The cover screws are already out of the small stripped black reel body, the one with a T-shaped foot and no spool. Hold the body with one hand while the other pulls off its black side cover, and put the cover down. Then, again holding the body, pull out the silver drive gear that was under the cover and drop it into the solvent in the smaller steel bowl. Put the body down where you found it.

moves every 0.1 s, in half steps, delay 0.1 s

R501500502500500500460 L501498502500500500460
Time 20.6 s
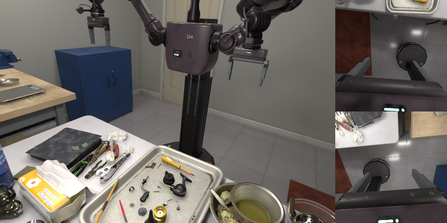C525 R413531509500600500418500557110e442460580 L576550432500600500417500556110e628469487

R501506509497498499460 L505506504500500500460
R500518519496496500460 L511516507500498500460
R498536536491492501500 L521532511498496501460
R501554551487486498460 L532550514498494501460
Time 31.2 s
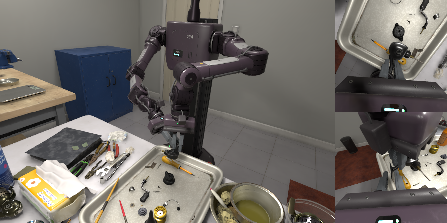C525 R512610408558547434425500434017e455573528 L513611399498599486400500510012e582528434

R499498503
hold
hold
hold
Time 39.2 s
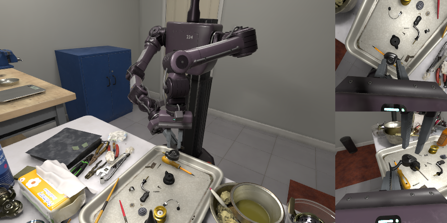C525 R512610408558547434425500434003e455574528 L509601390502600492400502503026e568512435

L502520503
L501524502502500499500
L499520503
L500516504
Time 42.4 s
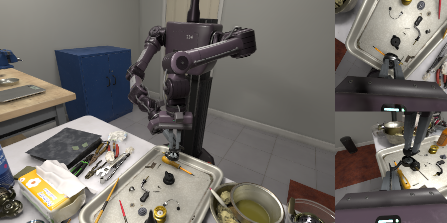C525 R512610408558547434425500434003e455574528 L512601388502600493400502503012e570513434

L570502472497504502500e550496498
L581504467495504503500e553498498
L579508468494504501500e552502501
L566522474
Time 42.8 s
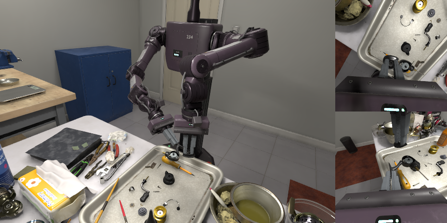C525 R513610408558547434425500434003e455574528 L526602382500599490400500506012e584512434

L550536482496502500500
L527556491
L511570498
L501570502
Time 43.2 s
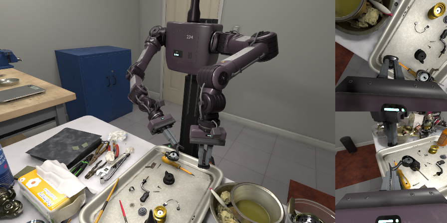C525 R512610408558547434425500434003e455574528 L535612378499599488400500507012e587518434

L499562503
L500546504
L500528504
L499514503
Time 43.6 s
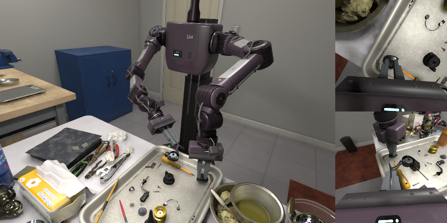C525 R512610408558547434425500434003e455574528 L536625378499599488400500507012e585524434

L499506503500500500510
hold
hold
hold
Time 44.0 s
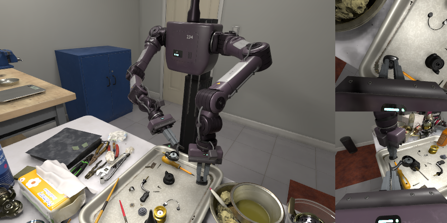C525 R512610408558547434425500434003e455574528 L535626378499599488400500507012e584524434

hold
hold
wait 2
L499488503
L500474504e497486499
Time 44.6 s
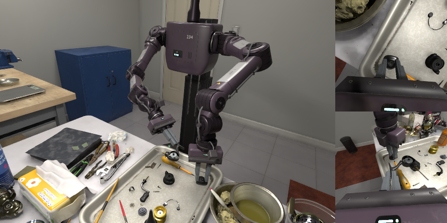C525 R512610408558547434425500434003e455574528 L536626378499599488400500507022e584524434

L500452504e502472499
L500432504
L496416505
L491414508
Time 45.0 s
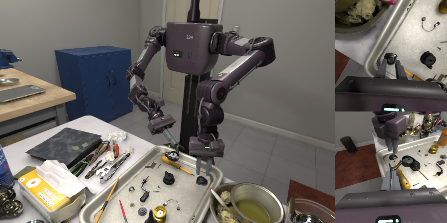C525 R512610408558547434425500434003e455574528 L535615378499599487400500507022e587517434

L474430516502498499500
L455452522503498498500
L436474529505498497500
L426488536506496499500
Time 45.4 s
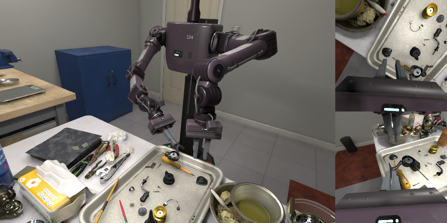C525 R512610408558547434425500434003e455574528 L526601382500599490400501506022e582513434

L423494539504496500500e430496500
L431494537503496498500e432496504
L448494527
L465498519502498499500
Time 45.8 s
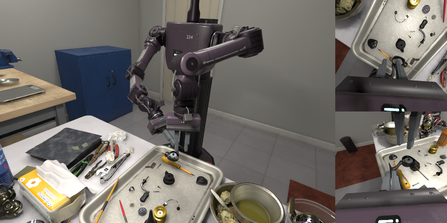C525 R512610408558547434425500434003e455574528 L512600388502600492400502503022e570512434

L485498509
hold
L502498503
hold
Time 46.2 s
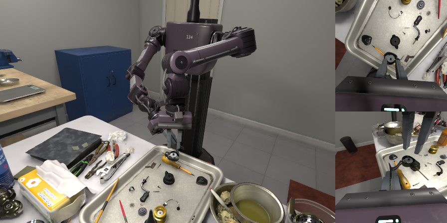C525 R513610408558547434425500434003e455574528 L509600390502600493400502502022e568512435

hold
L500504504
L500514504501500502500
L502524503
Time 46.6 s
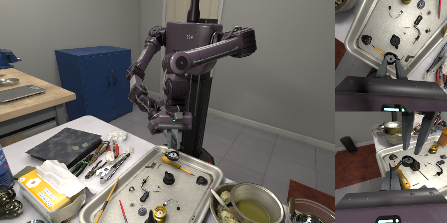C525 R512610408558547434425500434003e455574528 L509602390502600493400502502022e568513434

L502528503501500502500
L501526506501502502500
L501520506
L500510504
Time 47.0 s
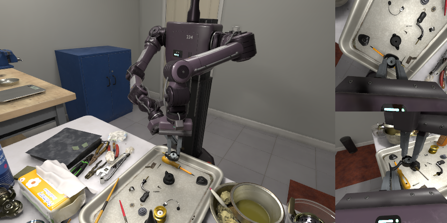C525 R512610408558547434425500434003e455574528 L510608390500600494400501503022e568516434

L499504503
L499502503
hold
hold
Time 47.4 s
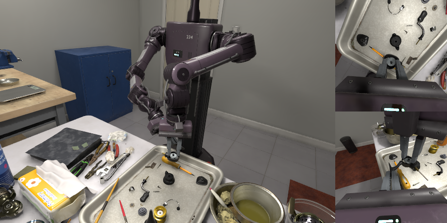C525 R512610408558548434425500434003e455574527 L510609390500600494400501503022e568517434

L500498504500500500478
hold
hold
hold
hold
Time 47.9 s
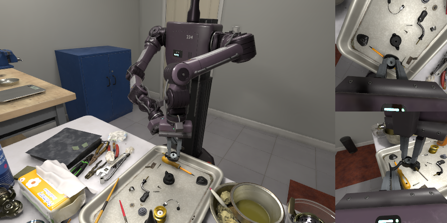C525 R512610408558548434425500434003e455574527 L510609390500600494400500503018e568517434

hold
hold
hold
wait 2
L501496502
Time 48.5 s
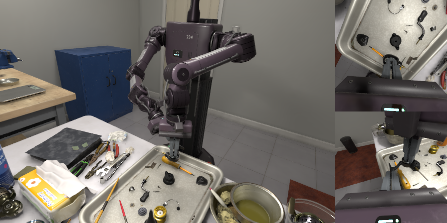C525 R512610408558547434425500434003e455574527 L509609390500600494400500503004e568517434

L501492502
L499488503
L499484503
L499478503
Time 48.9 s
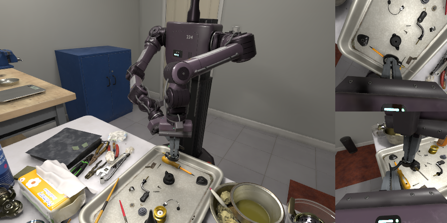C525 R512610408558547434425500434003e455574528 L510607390500600494400501503004e568516434

L499474503
L501474502
L501480502
L499488503
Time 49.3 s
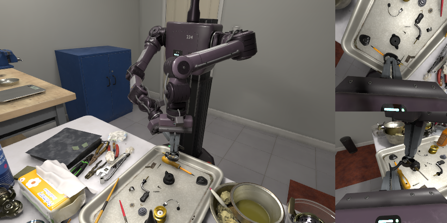C525 R512610408558547434425500434003e455574528 L510602390500600494400500503004e569514434

hold
hold
hold
L511490495
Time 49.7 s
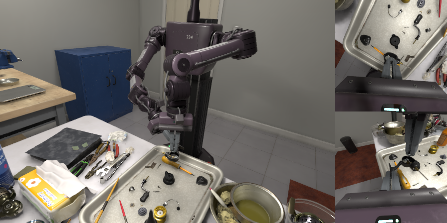C525 R512610408558547434425500434003e455574528 L510602389500600495400501503004e568514434

L523482484
L540472466497500499500
L557468451496500500500e519484500
L569472440489500502500e531482500
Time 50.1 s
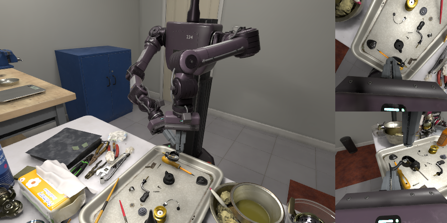C525 R512610408558547434425500434003e455574528 L518597382500600493400500503004e573511434

L573480435484502500500
L573488432479502501500
L574490429478502502500
L576490428478502502500
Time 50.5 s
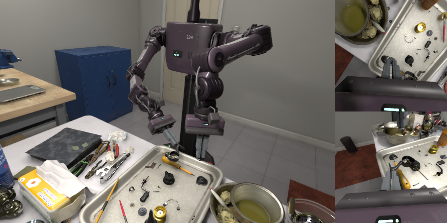C525 R512610408558547434425500434003e455574528 L536594364499597478400500505004e584510434

L576490428479502501500
L575490431478502499500e531502505
L573492432477502500500e531504505
L567498436479502501500e524512504
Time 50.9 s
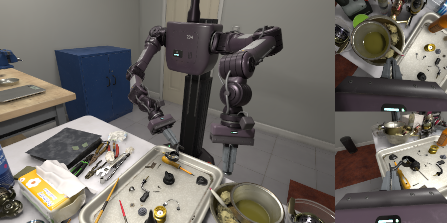C525 R512610408558547434425500434003e455574528 L552593348498593462400500507004e593510436

L562514444484502500500e513520502
L547538458489502502500
L532556471494502501500
L519560486
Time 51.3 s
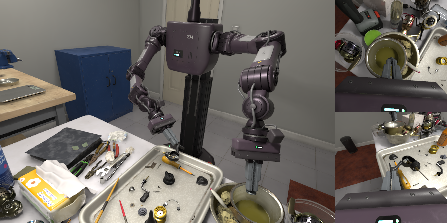C525 R512610408558547434425500434003e455574528 L562602339497590457400500508004e595516435

L510550494
L504534500
L500518504500500500516
hold
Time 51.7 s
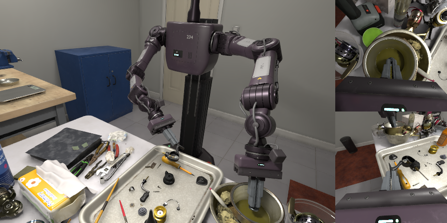C525 R512610408558547434425500434003e455574528 L563609338496590457400500508004e592521435

hold
hold
hold
hold
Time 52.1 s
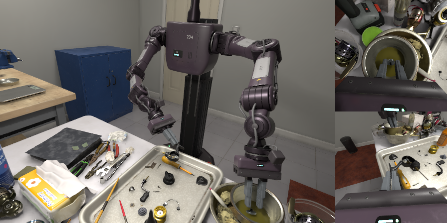C525 R512610408558547434425500434003e455574528 L563610338496590457400500508020e592521435

hold
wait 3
L499482505
L498466508
L495448515
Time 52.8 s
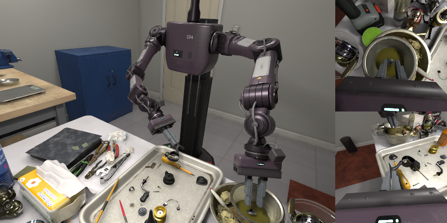C525 R512610408558547434425500434003e455574528 L562606338496590456400500508020e594519435

L488438523e516466507
L471442541e516466507
L455456557502498499500e509476504
L443474567506498499500e496484500
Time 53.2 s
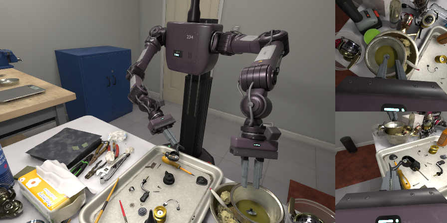C525 R513610408558547434425500434003e455574528 L556595346497590457400500508020e599512437

L436490576512498500500e484490496
L433502583516498500500e475496494
L436506583520498498500e462496491
L435508586522498498500e460498492
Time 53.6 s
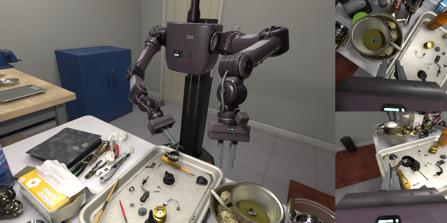C525 R512610408558547434425500434003e455574528 L542595363498594467400500506020e596510436

L435510586521498499500e457500491
L435510586521498499500e453500491
L437508585522496498500
L438508582521498499500
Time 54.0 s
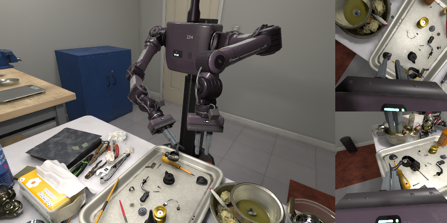C525 R512610408558547434425500434003e455574528 L528597381500598482400500504020e587510435

L437510581518498499500
L443512572513498499500
L453512561509500499500
L468510543
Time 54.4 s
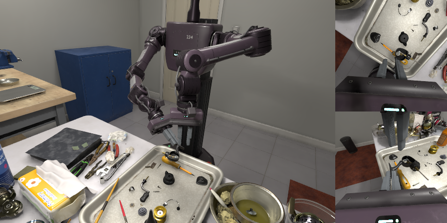C525 R512610408558547434425500434003e455574528 L515600398501600493400501503020e580512434

L480506529e481500500
L490502515
hold
hold
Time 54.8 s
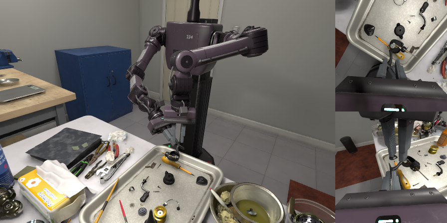C525 R512610408558547434425500434003e455574528 L513601400501600493400501503020e578512434

hold
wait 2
L498498501
hold
hold
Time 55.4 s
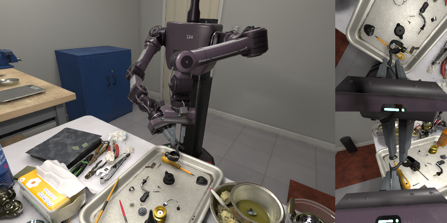C525 R512610408558547434425500434003e455574528 L513601400500600493400501503020e578512434

hold
L501504502
L503514501501500502500
L503524501503502501500
L503528501503502501500
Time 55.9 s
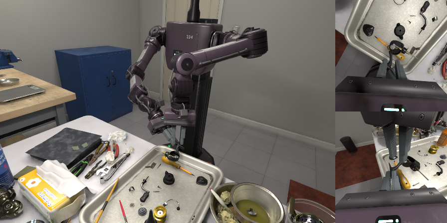C525 R512610408558547434425500434003e455574528 L513604399500600494400500504020e578513434

L501528502503502501500
L501524502
L499520503
L499514503
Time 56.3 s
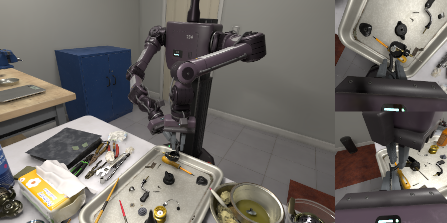C525 R512610408558547434425500434003e455574528 L514611399500600495400500505020e577516434

L499508503
L501504502
hold
hold
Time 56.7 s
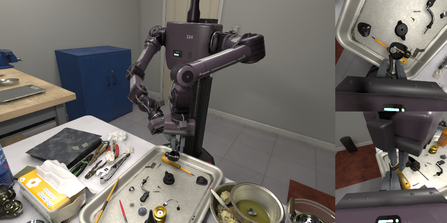C525 R512610408558547434425500434003e455574528 L514612399500600495400500505020e576517433

L499498503500500500480
hold
hold
hold
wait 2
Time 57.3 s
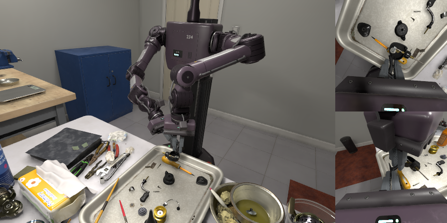C525 R512610408558547434425500434003e455574528 L514612399500600495400500505012e576517433

hold
hold
R499498503500500500514
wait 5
R497496507
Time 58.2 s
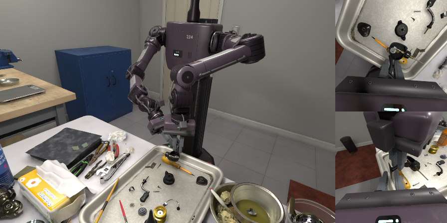C525 R512610408558547434425500434017e455573527 L514612399500600495400500505012e576517433

R491492512
R481484523 L501498497
R472474535 L503498486498500501500
R462468546 L507500473496502500500
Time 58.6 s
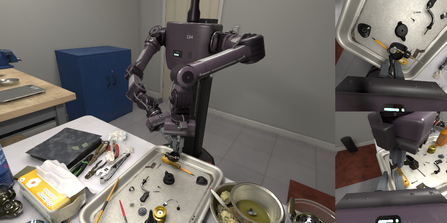C525 R509607412558547434425500434017e451575532 L514612397499600495400500505012e576517433

R457462552 L511502453493504500500
R459466548 L513504441493504500500
R468474536 L514506435493502500500
R481484523 L514506435493502500500
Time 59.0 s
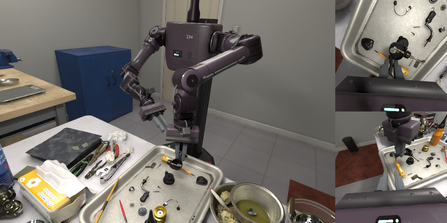C525 R500600422558547434425500434017e443575541 L517613385499600491400500507012e573519434

R493492511 L514508438491504501500e467506504
L512514451e466514502
L506520468496502500500e469522503
Re500496496 L503526486e476522503
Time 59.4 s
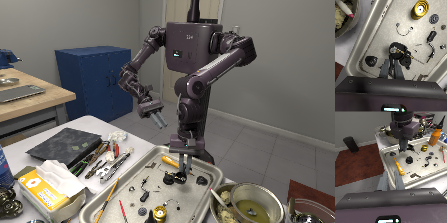C525 R499600423558547434425500434017e442576542 L519618373499599487400500509012e567521434

L502520496
L501510502498500501500
hold
hold
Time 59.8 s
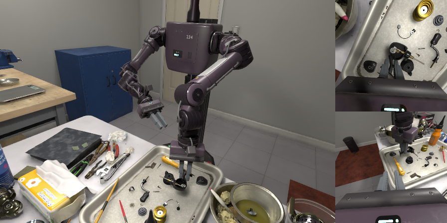C525 R499599423558547434425500434017e442575542 L519621372499599486400500509012e566523434

hold
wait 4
L501502506
L501508506
L500518504
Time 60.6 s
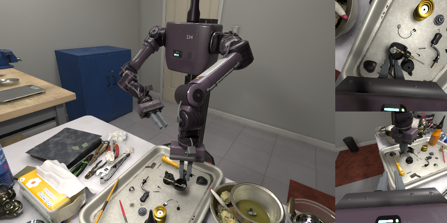C525 R499599423558547434425500434017e442575542 L519622373499599486400500509012e567524434

L499522505
L499518505
L500512504
L502506503
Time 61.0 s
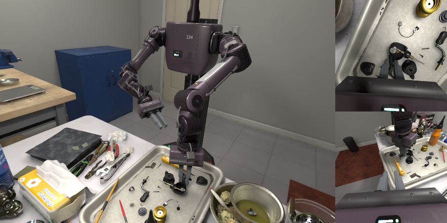C525 R499599423558547434425500434017e442575542 L519626373499599486400500510012e565527435

L501502502500500500510
L499500503500500500507
L500498504
hold
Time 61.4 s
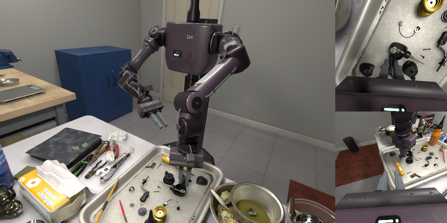C525 R499599423558547434425500434017e442575542 L519627373499599486400500509022e565527435

hold
hold
hold
hold
L500492504
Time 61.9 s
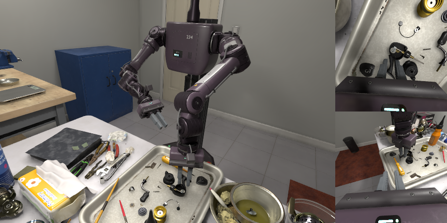C525 R499599423558547434425500434017e442575542 L519627373499599486400500509019e565527435

L501482506
L503464512
L508448516
L517436527
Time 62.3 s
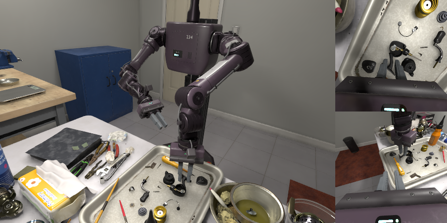C525 R499599423558547434425500434017e442575542 L520620374499599486400500509019e569523434

L528430542
L537432550e571458501
L541438552e567462506
L533454543e549472508
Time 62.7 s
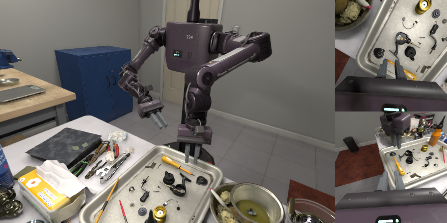C525 R500599423558547434425500434017e442575542 L528605385498599486400500510019e586513434

L520470530e529486506
L512486516
hold
hold
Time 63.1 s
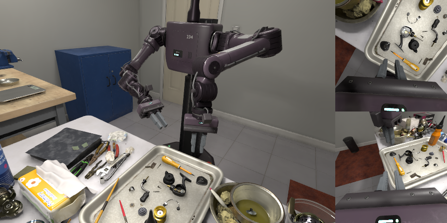C525 R499599423558547434425500434017e442575542 L530602387499599486400500510019e591511435

hold
hold
hold
hold
